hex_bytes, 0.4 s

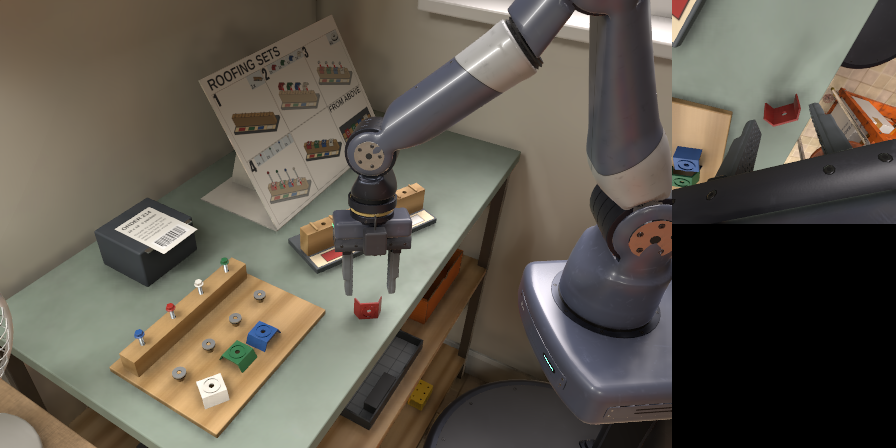R 60 615 643, 2 98 -19, 100 0 8, 55. Base. Camera 672, 1 61 79, 100 -1 0

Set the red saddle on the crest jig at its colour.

7BF8017FA802B8B7EF80A800800800
